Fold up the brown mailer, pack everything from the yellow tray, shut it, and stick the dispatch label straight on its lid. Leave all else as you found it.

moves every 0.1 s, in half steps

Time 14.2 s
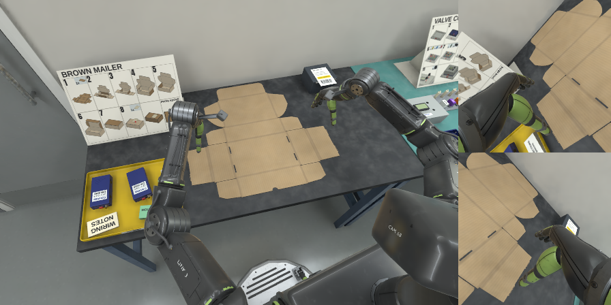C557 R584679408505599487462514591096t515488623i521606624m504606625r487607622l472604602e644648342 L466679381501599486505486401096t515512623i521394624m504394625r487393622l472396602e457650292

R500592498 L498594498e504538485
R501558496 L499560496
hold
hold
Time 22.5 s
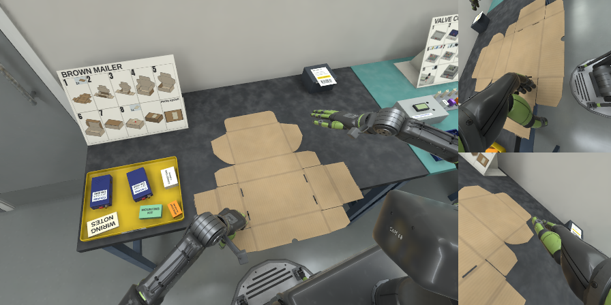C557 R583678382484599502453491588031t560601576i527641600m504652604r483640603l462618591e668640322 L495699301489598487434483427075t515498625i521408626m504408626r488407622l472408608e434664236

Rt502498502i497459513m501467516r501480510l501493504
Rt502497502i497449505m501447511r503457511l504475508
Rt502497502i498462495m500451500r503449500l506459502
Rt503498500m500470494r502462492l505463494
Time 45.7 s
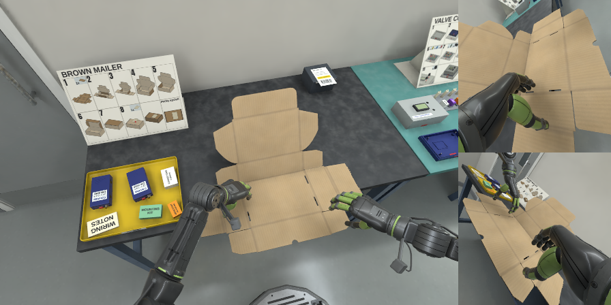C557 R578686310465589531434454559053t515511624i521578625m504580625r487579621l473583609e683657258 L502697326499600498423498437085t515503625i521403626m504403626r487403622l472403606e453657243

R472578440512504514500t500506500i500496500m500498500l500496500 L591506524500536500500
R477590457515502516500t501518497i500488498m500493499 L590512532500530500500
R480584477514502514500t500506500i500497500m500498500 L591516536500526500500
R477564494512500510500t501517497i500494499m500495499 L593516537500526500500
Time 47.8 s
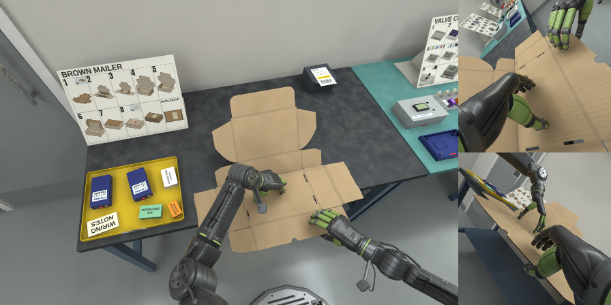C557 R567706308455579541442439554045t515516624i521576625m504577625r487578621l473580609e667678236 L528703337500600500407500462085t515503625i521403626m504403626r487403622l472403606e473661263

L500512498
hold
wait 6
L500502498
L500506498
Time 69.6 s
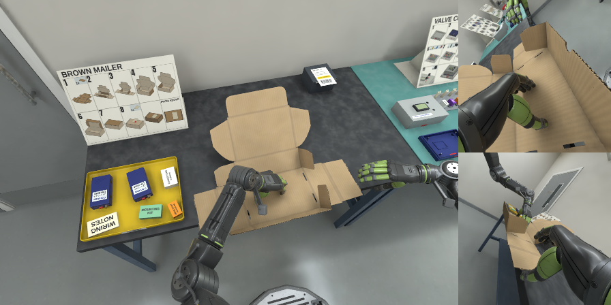C557 R617696343439579508422438509079t516502624i521596625m504596625r488597622l472597606e670668267 L529705337500600502407501462081t514500624i521404626m504405625r487403622l472403606e473662262

R493592495500502502500t499513500i500488500m500487500r500488500l501491504
R469560495t499513500i500488500m500488500r500488500l500492503
R456522493t500506500i500489500m500488500r500488500l500490502
R452500492t500504500i500495500m500495500r500494500l500489501
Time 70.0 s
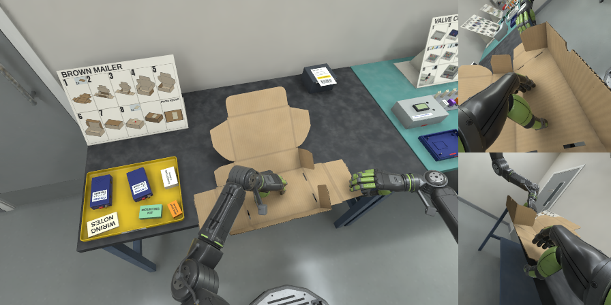C557 R611707342439579508422438510052t515514624i521581625m504581625r488582622l473585610e664673267 L529705337501600502407501462081t515500624i521404626m504405625r487403622l472403606e473662262

R454488491t500503500i500495500m500495500r500495500l500497500e499504494
R469466495500498500500i500496500r500496500l500498499e510494498
R486444498t500503500i500497500m500498500r500494500l500495499
R488430498500496500500t501514498i500494499m500497499
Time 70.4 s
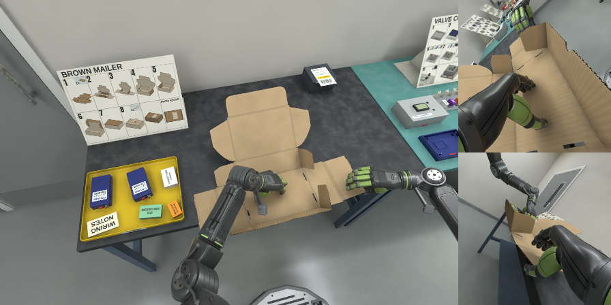C557 R605699341439579507422439509046t515516624i521577625m504578625r488576622l472578609e665672266 L529705337501600502407501462081t515500624i521404626m504405625r487403622l472403606e473662262

R486428498500492500500t502524495i500489498m500495499l500497500
R479430497500490500500t500498500i500501500m500499500r500502500l500502500
R473432496500492500500t499488502m500502501
R465436498500492500500t499484502
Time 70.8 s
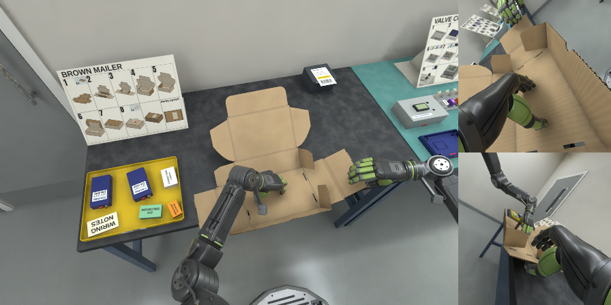C557 R601684340439579503421439504044t515517625i521576625m504576625r488577622l472579609e667669270 L529705337501600502407501462081t515500624i521404626m504405625r487403622l472403606e473662262

R459440499500492500500t500492500m500501500
R452446502500492502500t500497500
R448452505500492502500
R442456507500490500500t500503500
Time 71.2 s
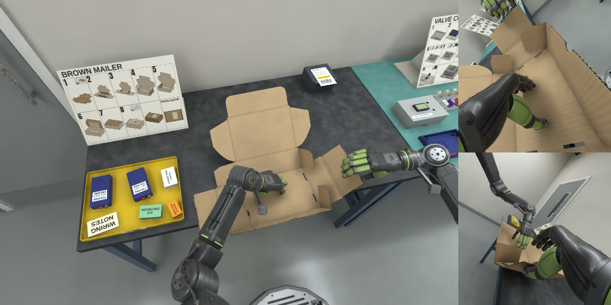C557 R591673340438579499421438499052t515510625i521577625m504577625r488577622l472579609e664667276 L529705337501600502407501462081t515500624i521404626m504405625r487403622l472403606e473662262

R439460510500492500500t500505500e473488543
R435468509500492500500t500506500
R432476505500494500500t499506500
R430486503500494500500t499506500
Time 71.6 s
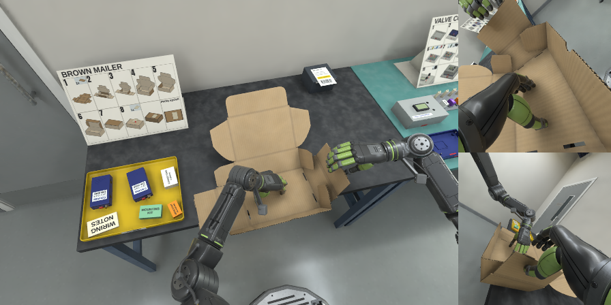C557 R577668342439579495421438495047t515514625i521577625m504577625r488577622l472579609e657666285 L529705337501600502407501462081t515500624i521404626m504405625r487403622l472403606e473662262

R429492500502494500500t499505500
R430498495502494500500
R434504491500494500500t500503499
R456504493500496500500
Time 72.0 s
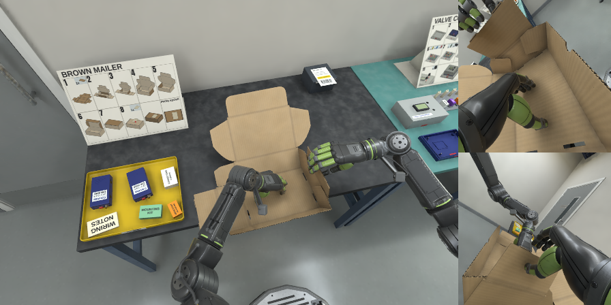C557 R563668341439579492422439491044t515518624i521577625m504577625r488577622l472579609e647667290 L529705337501600502407501462081t515500624i521404626m504405625r487403622l472403606e473662262

R489500498
R531496505500502502500
R562496510500504502500
R577498514500506498500
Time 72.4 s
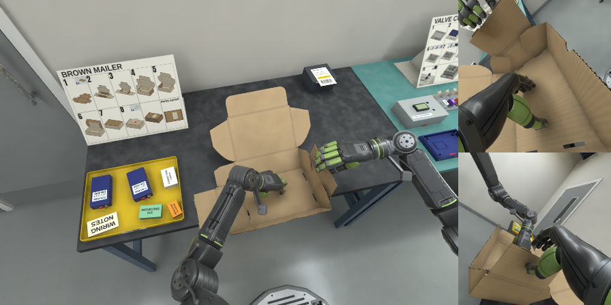C557 R571668343439579494422438492043t515519624i521577625m504577625r488577622l472579609e650666288 L529705337501600502407501462081t515500624i521404626m504405625r487403622l472403606e473662263

R577502514499508496500t500500501
R575514512501512492500
R571524513500514490500t500499500
R573522512499514484500e547480480
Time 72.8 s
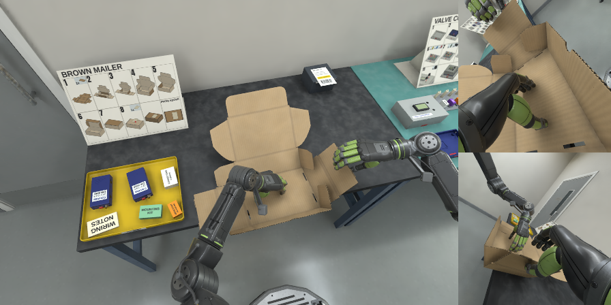C557 R588671346443582499418443500044t514518624i521577625m504577625r488577622l472579609e659664284 L529705337501600502407501462081t515500624i521404626m504405625r487403622l472403606e473662262

R575516512499514480500
R575504510500514474500
R558496509499510468500
R497492505500500465500
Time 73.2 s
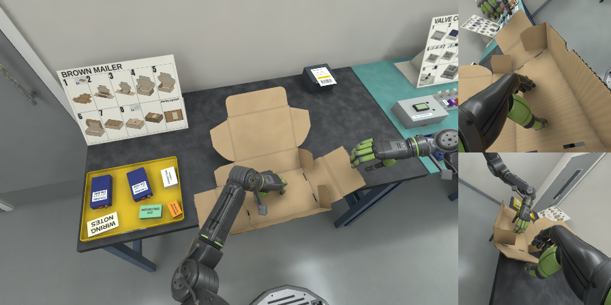C557 R602673349461592503408461507044t514517624i521577625m504577625r488577622l472579609e668658282 L529705337501600502407501462081t514500624i521404626m504405625r487403622l472403606e473662262

R431494499500492464500
R396494497498486462500
R400492498498488466500
R437494498501492480500
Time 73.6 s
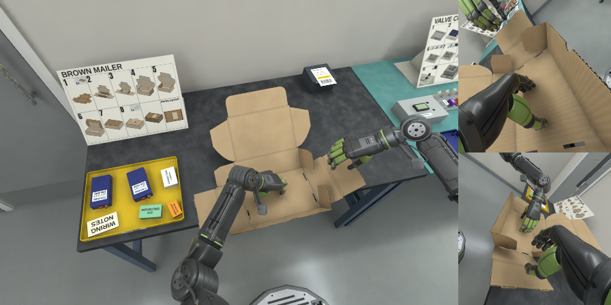C557 R584672348485599500401485500044t514517624i521577625m504577625r488577622l472579609e657653295 L529705337501600501407501462081t515500624i521404626m504405625r487403622l472403606e473662262

hold
L494520491
R502498498500500500500
R498498498 L495520493
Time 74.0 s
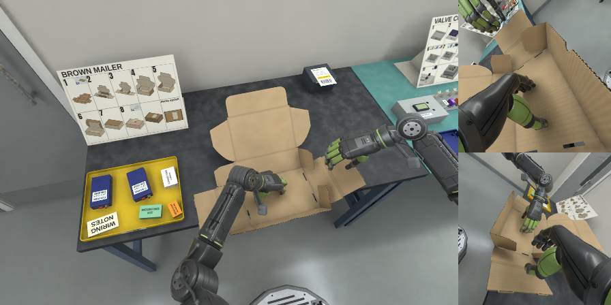C557 R584672348486599500401486499044t514517624i521577625m504577625r488577622l472579609e655653296 L529705337501600502407501462081t514500624i521404626m503405625r487403622l472403606e473662262

hold
hold
hold
R456504491501496496500t501487500i500512500m500512500r500512500l500511500 L484484488496498503500
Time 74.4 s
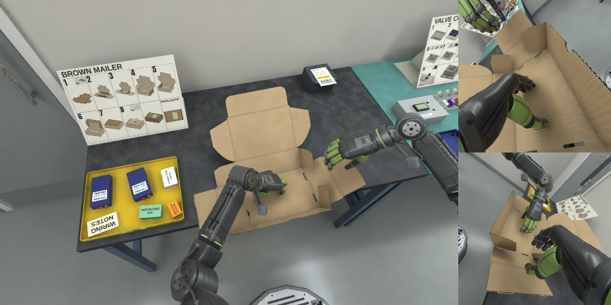C557 R583672348487599500401487499045t514517624i521577625m504577625r488578622l472580609e655653296 L529705337500600501407501462082t514500624i521404626m503404625r487403622l472403606e473662262

R413512486500494490500t501479500i500520500m500520500r500518500l500518497 L469448485496496501500
R392512483502492488500r500517500 L446428482501496496500t500502500i500499500m501500500
R397514480502492488500t500491500l500507497 L426434472501494494500
R408530481502494488500l500502499 L419440465501492494500
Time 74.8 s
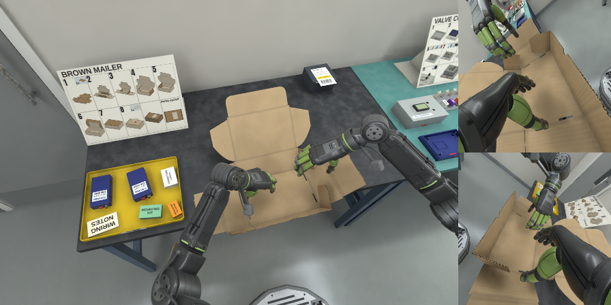C557 R561677345495600499400495493085t515497624i521596625m504596625r488597622l472597606e641653302 L516692332503600501409503458085t514503624i521403626m504404625r487403622l472403606e464658257

R420550485502496489500 L419442465501490494500
R435568486501498494500l501499501 L418458459504488489500
R450578490501500496500 L415474453508488485500
R472582492l500501500 L412484446511486482500
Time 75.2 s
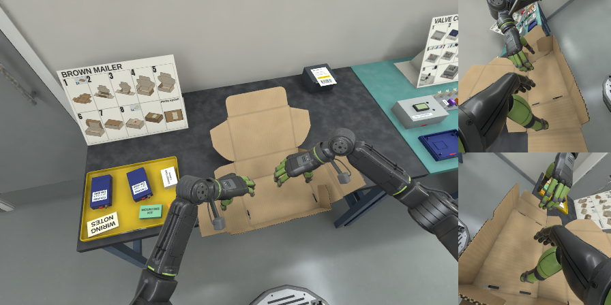C557 R548692343501600499400501492085t515497624i521596625m504597625r488597622l473597606e628657303 L498684323512599507414514451085t514503624i521403626m504403625r487403622l472403606e452656243

R491576495 L414488443511486480500
R501560496 L415492441511486480500e459480397
R504540497 L419494440511486482500
R504520499 L440506431512486484500
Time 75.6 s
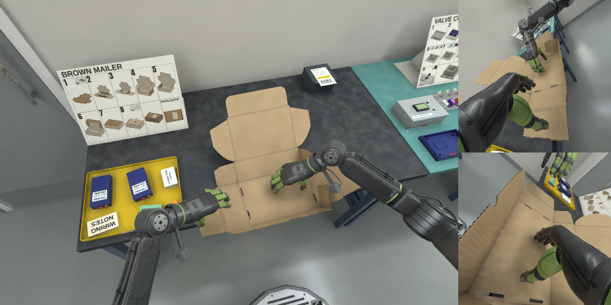C557 R548704343501600500400501492085t515497624i521596625m504597625r488597622l472597606e627662300 L480682311524595518423530444085t514503624i521403626m504403625r487403622l472403606e442651220

L465520421508486487500
L487524421507488491500e481448408
L498524427505490493500
L503526433503492495500
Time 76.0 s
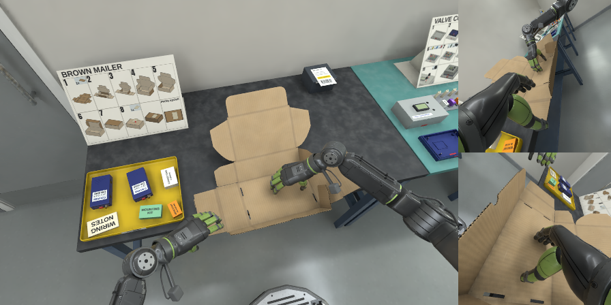C557 R548704343500600500400500492085t515497624i521596625m504597625r488597622l472597606e627662300 L477688296529592525430538439085t514503624i521403626m504403625r487403622l472403606e438641199

L504526439503492495500
L503524443503492495500e513494441
L503522443501492496500e528524435
L502516453502494498500e531532442
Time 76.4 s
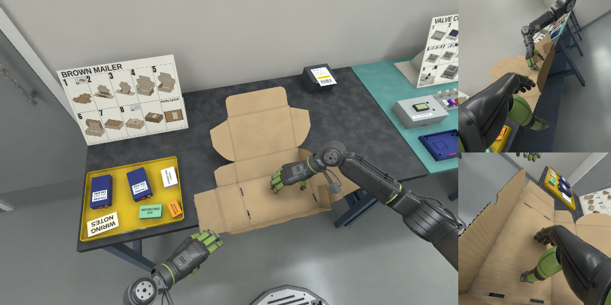C557 R548704343500600500400500492085t515497624i521596625m504597625r488597622l472597606e627662300 L477693284530591529436542436085t514503624i521403626m504403625r487403622l472403606e441639186

L502506473
hold
hold
hold
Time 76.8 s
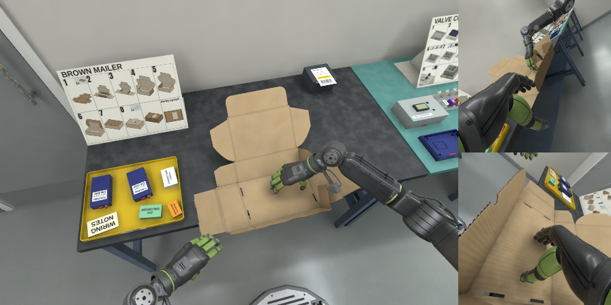C557 R548704343501600500400500492085t515497624i521596625m504597625r488597622l472597606e626662300 L477693282530591530436542436085t514503624i521403626m504403625r487403622l472403606e443642182

hold
hold
R506496497 L504498497
hold
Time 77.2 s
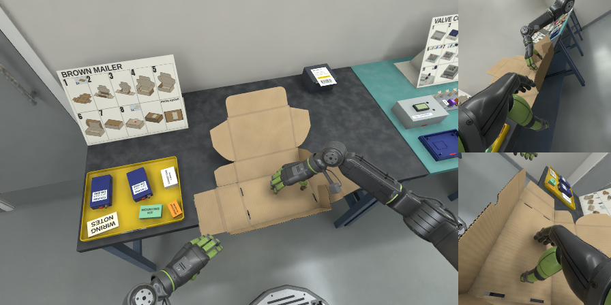C557 R548704343501600500400501492085t515497624i521596625m504597625r488597622l472597606e627662300 L477693282530591530436542436085t514503624i521403626m504403625r487403622l472403606e443642182

L504498499
hold
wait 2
R504502497
R504508497
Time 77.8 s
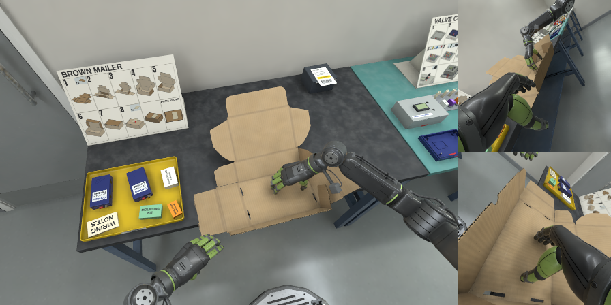C557 R548704343500600500400500492085t515497624i521596625m504597625r488597622l472597606e627662299 L477693282530591530436542436085t514503624i521403626m504403625r487403622l472403606e443642182

R504512499
R502514500
R504514497500500498500
L502498500
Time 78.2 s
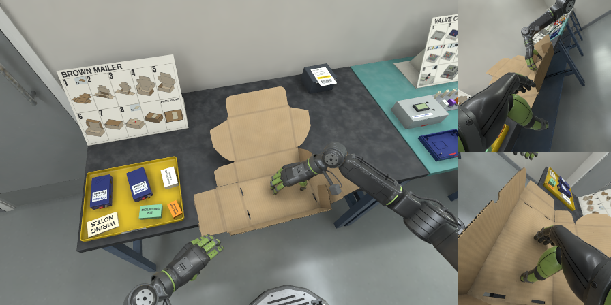C557 R548705343499600500400499492084t515497624i521596625m505595624r488597622l472597606e627663299 L478693282530591530436542436085t514503624i521403626m504403625r487403622l472403606e443642182

Rm499502502
hold
Rm499503502
Lt511494502i501494498m500498500
Lt540472498i502479492m500486499r500493499l499498499
Rm499504502 Lt556445483i504467483m500468494r498478494l497496498
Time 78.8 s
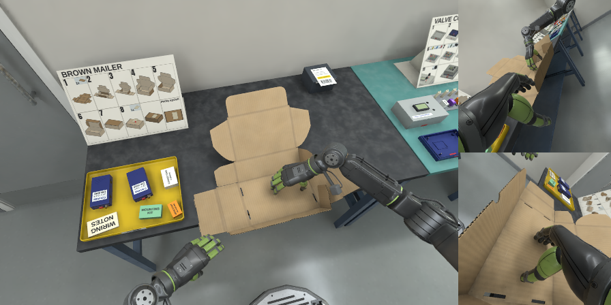C557 R548705343498600501400498492084t515497624i521596625m504595625r488597622l472597606e627663299 L478693282530591530436542436083t531495626i522394623m504399625r487401622l472402606e443642182

Lt543425463i505464475m500459487r497469489l492483489
Lt504422454i504476480m500461479r496470485l490477481
R504514499m499505501 Lt485448466m500481487r497475482l491480482
Lt488479486i501495496m500491492r498490492l496492492
